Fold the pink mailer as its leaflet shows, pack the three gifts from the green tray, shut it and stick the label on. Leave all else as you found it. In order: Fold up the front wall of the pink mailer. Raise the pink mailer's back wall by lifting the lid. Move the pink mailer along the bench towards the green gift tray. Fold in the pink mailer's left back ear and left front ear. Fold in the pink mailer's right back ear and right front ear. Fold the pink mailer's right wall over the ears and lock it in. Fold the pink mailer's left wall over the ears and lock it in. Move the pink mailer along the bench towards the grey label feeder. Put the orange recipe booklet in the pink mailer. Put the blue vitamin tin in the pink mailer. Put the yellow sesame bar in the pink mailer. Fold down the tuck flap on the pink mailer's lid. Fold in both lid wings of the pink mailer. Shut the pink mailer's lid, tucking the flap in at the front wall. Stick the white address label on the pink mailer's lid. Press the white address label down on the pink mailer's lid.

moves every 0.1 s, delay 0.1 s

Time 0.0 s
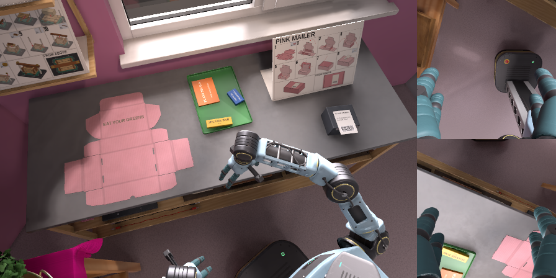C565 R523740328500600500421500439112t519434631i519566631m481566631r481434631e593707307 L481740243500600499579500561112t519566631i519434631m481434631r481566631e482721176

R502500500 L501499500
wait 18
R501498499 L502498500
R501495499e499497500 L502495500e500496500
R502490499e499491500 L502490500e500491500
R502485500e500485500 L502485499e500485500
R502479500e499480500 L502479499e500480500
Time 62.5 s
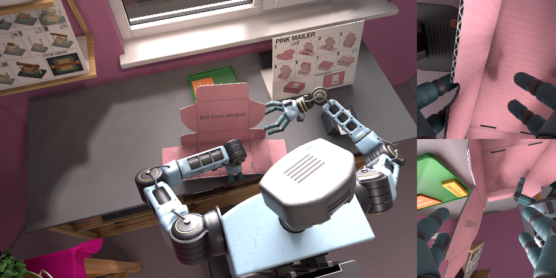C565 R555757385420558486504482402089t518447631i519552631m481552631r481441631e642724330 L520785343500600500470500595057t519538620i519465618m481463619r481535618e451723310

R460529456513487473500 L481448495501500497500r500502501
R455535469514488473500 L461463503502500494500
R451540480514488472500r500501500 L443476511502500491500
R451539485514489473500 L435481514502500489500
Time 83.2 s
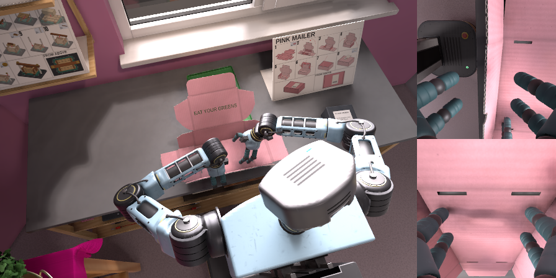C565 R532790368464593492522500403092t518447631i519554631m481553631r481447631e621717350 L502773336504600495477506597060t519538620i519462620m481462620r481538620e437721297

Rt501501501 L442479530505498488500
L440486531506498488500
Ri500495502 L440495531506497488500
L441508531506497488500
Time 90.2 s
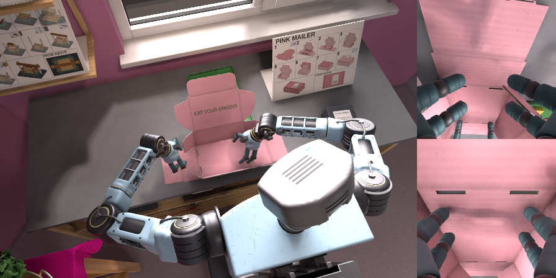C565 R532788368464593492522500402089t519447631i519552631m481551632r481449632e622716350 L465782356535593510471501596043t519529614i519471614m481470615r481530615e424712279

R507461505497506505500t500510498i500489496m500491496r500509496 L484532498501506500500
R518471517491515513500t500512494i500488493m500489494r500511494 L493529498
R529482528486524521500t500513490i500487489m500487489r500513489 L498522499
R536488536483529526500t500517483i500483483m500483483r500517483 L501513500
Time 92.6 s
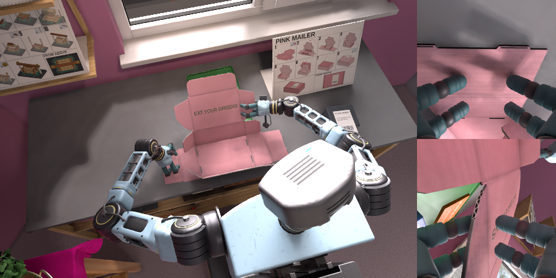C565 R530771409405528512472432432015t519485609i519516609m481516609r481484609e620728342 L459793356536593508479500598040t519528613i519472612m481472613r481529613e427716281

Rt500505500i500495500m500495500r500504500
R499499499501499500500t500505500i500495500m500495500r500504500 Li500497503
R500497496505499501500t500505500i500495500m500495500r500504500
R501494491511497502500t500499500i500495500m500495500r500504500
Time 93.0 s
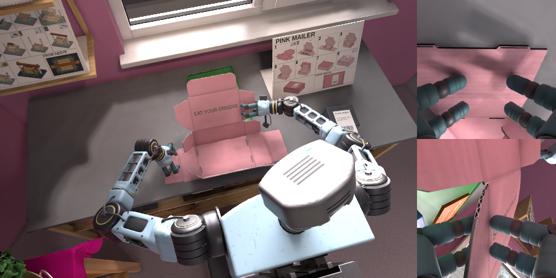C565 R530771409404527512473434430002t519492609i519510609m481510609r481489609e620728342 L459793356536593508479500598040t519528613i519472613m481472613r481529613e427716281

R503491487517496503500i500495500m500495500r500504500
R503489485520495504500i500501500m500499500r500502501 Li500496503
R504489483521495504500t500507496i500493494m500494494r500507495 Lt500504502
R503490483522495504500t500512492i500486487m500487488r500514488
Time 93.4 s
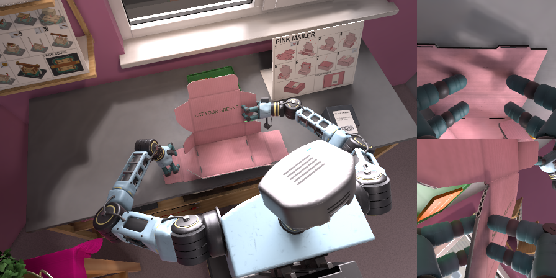C565 R531768406403522512478446419003t519489609i519509610m481507610r481490610e623729339 L459793356536593508479500598040t519528613i519472613m481472613r481529613e427716281

R503491482522495504500t500514489i500481481m500483482r500518482
R504492482522495504500t500511491i500482483m500484485r500517484
R505493481522496504500r500516485
R505494481522496504500r500516486
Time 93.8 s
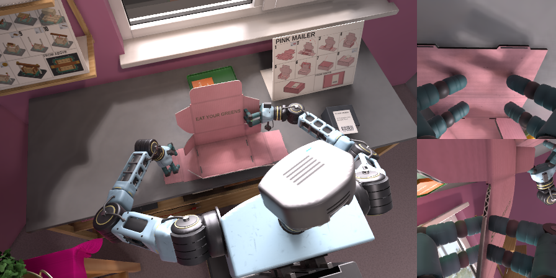C565 R532765400402515511484466407000t519494607i519507608m481505607r481492607e627732335 L459793356536593508479500598040t519528613i519472613m481472613r481529613e427716281

R505495480522495504500 Lt500504502
R505497480522495503500
R506499480522495503500 Li500495504
R506501480522496502500
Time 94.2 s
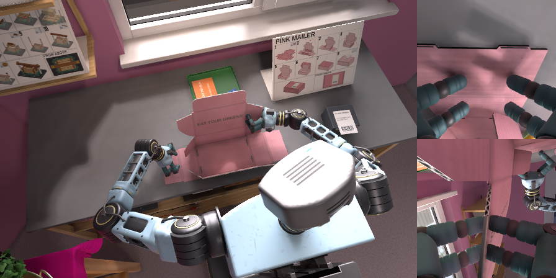C565 R533763393401508509490489401000t519495607i519507609m481505607r481492607e629735329 L459793356536593508479500598040t519528613i519472613m481472613r481529613e427716281

R505502483519496502500
Ri500482482m500485487 Lt500504502
R502503495 L501506500
Lt500504502i500494504
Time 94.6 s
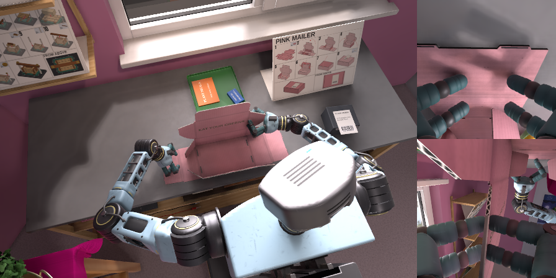C565 R534762388400504507493508400000t519495607i519508609m481505607r481492607e630737325 L459793356536593508479500598040t519529613i519472613m481472613r481529613e427716281

R501503500501500499500
hold
L501503500i500493504
R500501504498501499500i500482480m500486487r500515487 L501487500
R500500505495501498500 L502469499t500513507i500482509m500490507r500509507
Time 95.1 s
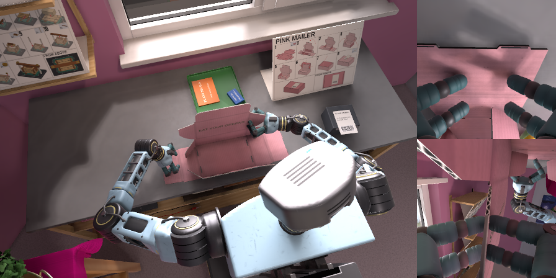C565 R534762388400504507494508401000t519495607i519508609m481505607r481492607e630737324 L459793356536593508479500598041t519529613i519472613m481472613r481529613e427716281

R501500505 L506454493500500503500t500520516i500472517m500480518r500519518
L511450485499500507500t500518515i500485514m500482516r500517516
R502500500 L514462481498500508500t500510510i500492509
L513479483498500507500m500493504r500507504
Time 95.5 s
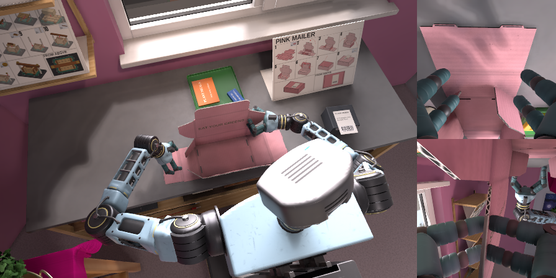C565 R534762389400505507493504400000t519495607i519507609m481505607r481492607e631736325 L462779353531595508479499598085t519550630i519449630m481454630r481546629e423709277

L509507489i500501501
L504528494
L502530497
L503518499500500501500
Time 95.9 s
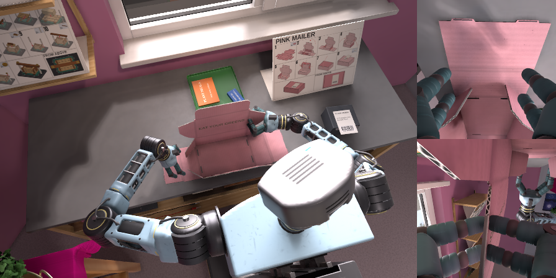C565 R534762389400505507493504400000t519495607i519507609m481505607r481492607e631736325 L463782350527596506479500598085t519550631i519449631m481450631r481550631e423710277

L513507501
Ri500482480m500486489r500515489 L526502504500500502500
L536501507
L540500509500500502500
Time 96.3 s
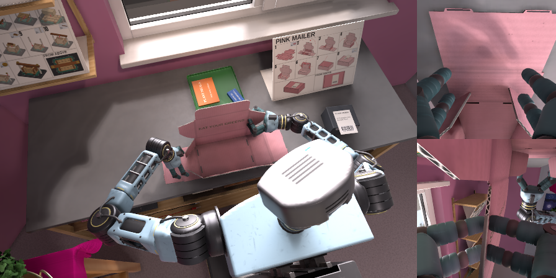C565 R534762389400505507493504400000t519495607i519507609m481505607r481492607e631736325 L468786351526596506479500598085t519550631i519449631m481449631r481551631e425713278

L542500509500500502500
L542500508500500502500t500507500i500493500m500493500r500507500
L538500506t500508500m500491500r500509500
L533499505t500506500
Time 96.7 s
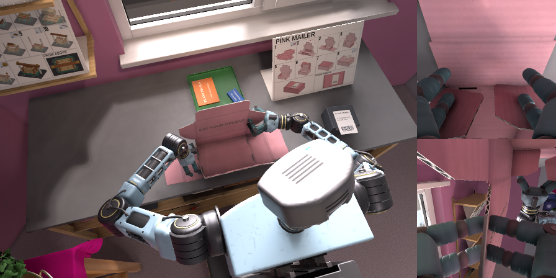C565 R534762390400505507493504400000t519495607i519507608m481505607r481492607e631736325 L481786354524597505479500598090t519554631i519447631m481447631r481552632e429718285

R499500498500500499500 L530500503t500505500i500494500m500490499r500511499
L527500503501500498500i500496500m500492499r500510499
L525501502501500497500r500509498
L522501502501500497500m500496499
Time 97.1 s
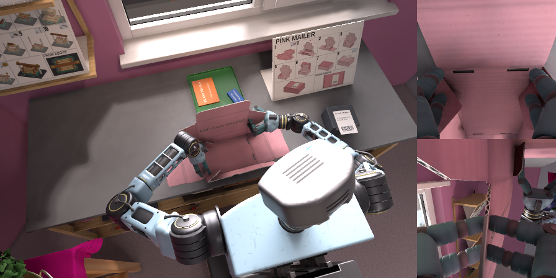C565 R535762390400505507493504400000t519495607i519507608m481505607r481492607e631736325 L492786355525597506479500598104t519560631i519440631m481437631r481563631e434722290

L515501501m500498499
Rt500510490i500482479 Lm500500499r500501499
L503500499500500499500
L498500499t500495500i500505500m500505500r500495500
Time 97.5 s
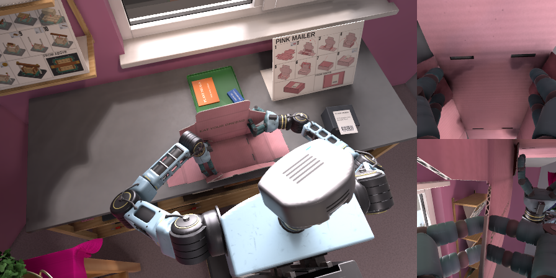C565 R535762389400505507493503400000t519495607i519507608m481505607r481492607e631736325 L496786356526596506479500598105t519561631i519440631m481436630r481565630e435723292

L483501497500500501500t500489500i500512500m500514501r500487501
L465501495500500503500t500489500m500514501r500486501
L452492492500500502500t500490499i500511499m500513500r500487500
L447480490500500499500t500489494i500511494m500512496r500489498
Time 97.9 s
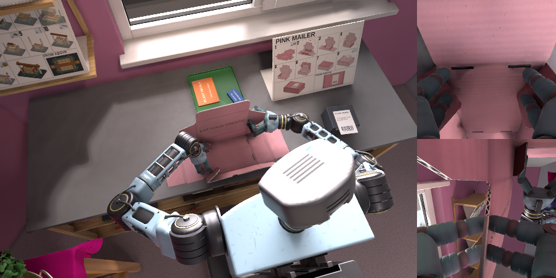C565 R535762389400505507493503400000t519495607i519507608m481505607r481492607e631736325 L489786355525597506479500598084t519550632i519450631m481449631r481552631e434722290

L448467489501500496500t500489489i500512489m500512490r500489491
L454460490501502495500t500483483i500517483m500516485r500486486
Ri500482478m500486490r500515490 L472467492503512499500t500489491i500511493m500512492r500486491
L491480495504524505500t500492499i500513497m500514497r500484497
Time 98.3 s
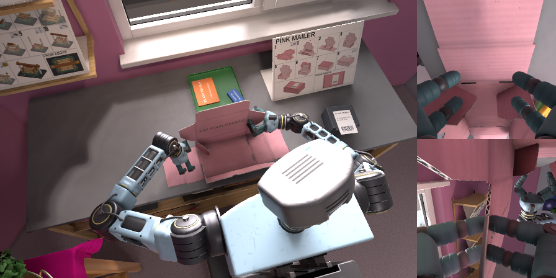C565 R534762389400505507493503400000t519495607i519507608m481505607r481492607e631736325 L473776352529596507480499598051t519533618i519466620m481464621r481537622e425713281

L505492498506533509500t500498496i500504495m500504494r500496494
L512497499506537511500i500502494r500499494
L513498499507539512500m500499494
L513498499507539512500t500498499i500501498m500501498r500499499
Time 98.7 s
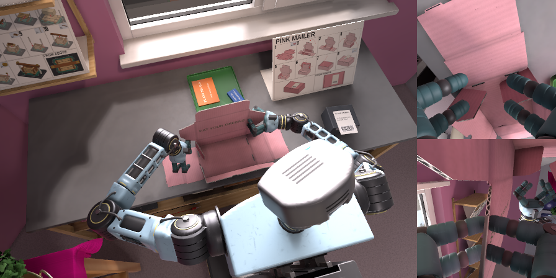C565 R534762389400505507493503400000t519495607i519507608m481505607r481492607e631736325 L474773351520598504521492597041t519529613i519472614m481471615r481530616e425711283

L513499498507539512500t500500499i500499499m500500498r500499497e504499515
L513499498507538512500
L513499498507538511500t500501500
L513499498507538511500
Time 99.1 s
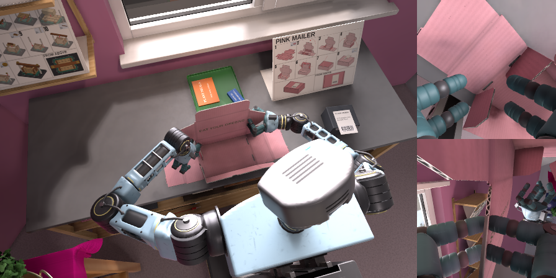C565 R534762389400505507493503400000t519495607i519507608m481505607r481492607e631737325 L477773351510599505557490581041t519528613i519472613m481471613r481529613e426711286

L513498498507538511500
L513498498507539512500
L513498498507539512500
L513499498507537511500
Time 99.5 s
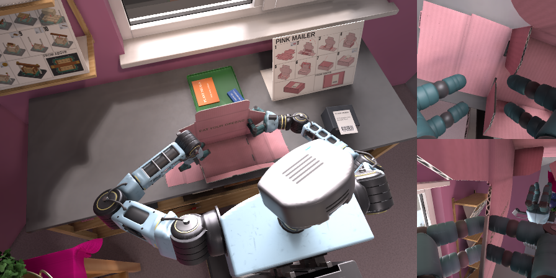C565 R534762389400505507493503400000t519495607i519507608m481505607r481492607e631737325 L481773351501599511587494548042t519529613i519471613m481471613r481529613e427711290

L509499498505526508500
hold
L502500499
hold
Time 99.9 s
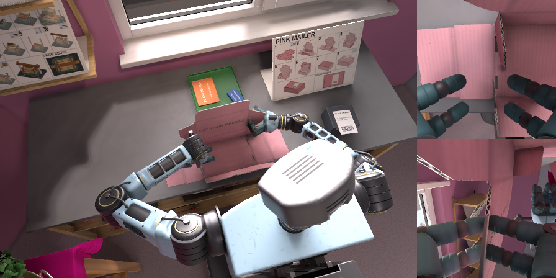C565 R534762389400505507493503400000t519495607i519507608m481505607r481492607e631737325 L484772351496598517598500522042t519529613i519471613m481471613r481529613e428711291

Ri500481477m500487490r500514490
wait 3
L499499498
hold
hold
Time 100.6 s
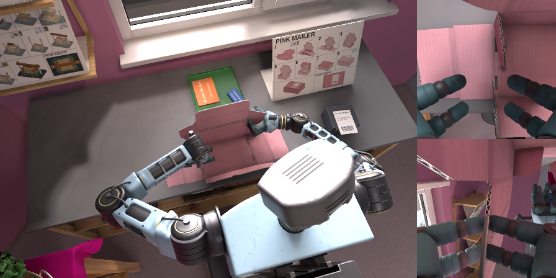C565 R534762389400505507493503400000t519495607i519507608m481505607r481492607e631737325 L484773351496598517598500521042t519529613i519471613m481471613r481529613e428711291

hold
hold
L508494506502498500500t500497497i500503497m500503497r500497497
L515492513504495501500
L515501513504495501500
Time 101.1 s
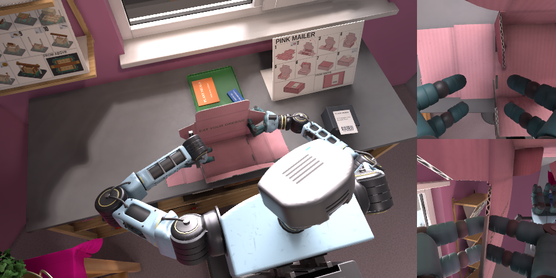C565 R534762389400505507493503400000t519495607i519507608m481505607r481492607e631737325 L484772351496598517598500522041t519528613i519472613m481472612r481528612e428711292

L509516508504497501500t500499500i500501500m500501500r500499500
L504528502504499501500t500497498i500504498m500504498r500496498
L500533499504500501500t500499499i500502499m500502499r500498499
Ri500481476r500514491 L500534499504500501500t500497499i500504498m500504498r500496498
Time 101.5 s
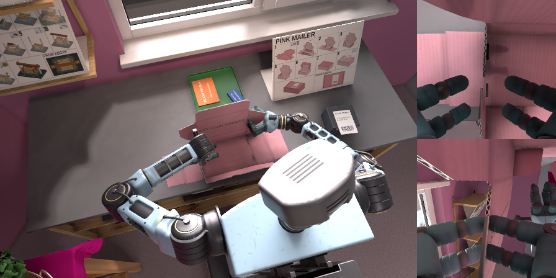C565 R534762389400505507493503400000t519495607i519507608m481505607r481492607e631737325 L488775354494598521597500526035t519525610i519474610m481475610r481525610e431714295

L500533499t500501500i500499500m500499500r500501500
L500523499i500499500
Lt500501500
hold
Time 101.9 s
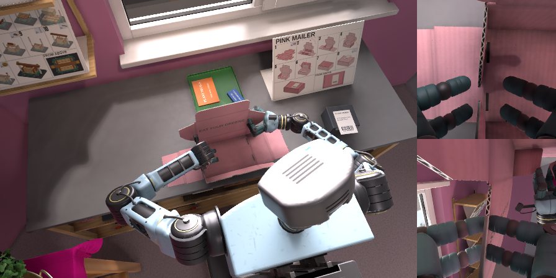C565 R534762389400505507493503400000t519495607i519507608m481505607r481492607e631737325 L488786354493597524597500526032t519525609i519476609m481476609r481524609e433718294

L500501499501500500500t500495500i500505500m500505500r500495500
L500500499m500505500r500495500
Lt500495500i500505500m500505500r500495500
Lt500495500i500505500m500505500r500495500
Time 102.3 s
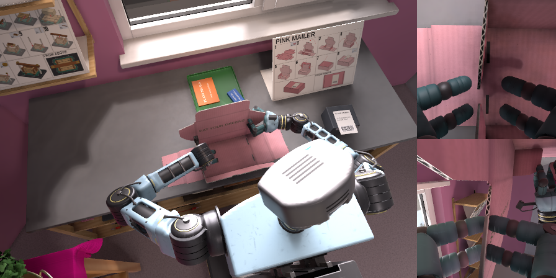C565 R534762389400505507493503400000t519495607i519507608m481505607r481492607e631737325 L488787354494597525597500526027t519521609i519479609m481479609r481521609e433718293

Lt500495500i500505500m500505500r500495500
Lt500495500i500505500m500505500r500495500
Lt500495500i500505500m500505500r500495500
Lt500495500i500505500m500505500r500495500
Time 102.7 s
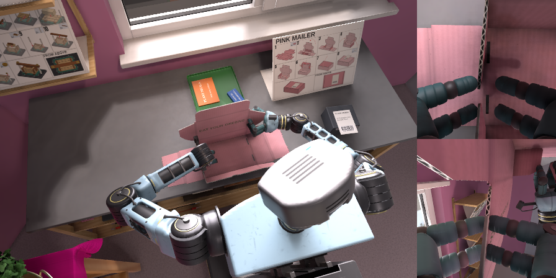C565 R534762389400505507493503400000t519495607i519507608m481505607r481492607e631737325 L488787354494597525597500526014t519515609i519485609m481484609r481515609e433718293

Lt500495500i500505500m500505500r500495500
Lt500495500i500505500m500505500r500495500
Ri500481475m500487491r500514492 Lt500495500i500505500m500505500r500495500
Lt500495500i500505500m500505500r500495500
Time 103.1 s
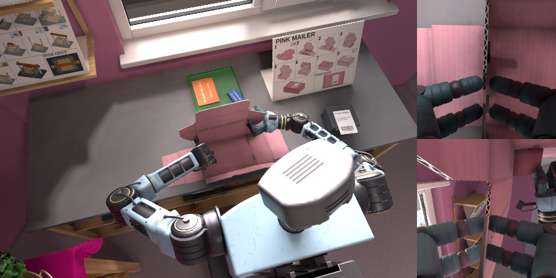C565 R534762389400505507493503400000t519495607i519507608m481505607r481492607e631737325 L488787354494597525597500526004t519510609i519489609m481489609r481511609e433718293

Lt500496500i500501500m500505500r500495500
Lt500499498i500502498m500502498r500499498
L499500499t500498497i500505496m500504496r500497496
Lt500497496i500508494m500506494r500494494
Li500507495
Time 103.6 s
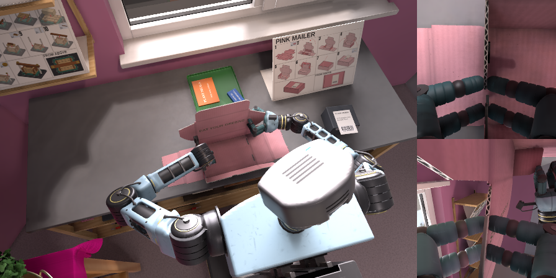C565 R534762389400505507493503400000t519495607i519507608m481505607r481492608e631737325 L488787354494597525597500526000t519507609i519491609m481492609r481508609e433718293

L499499499m500505496r500495496
Lr500495497
hold
L499499499
hold
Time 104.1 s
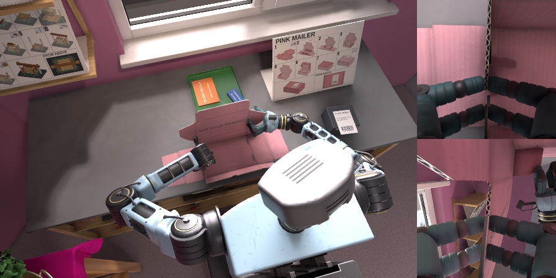C565 R534762389400505507493503400000t519495607i519507608m481505607r481492608e631737325 L487787354494597525597500526000t519507608i519492609m481493608r481507608e433718293

hold
L499499498
L499500499
L499504502
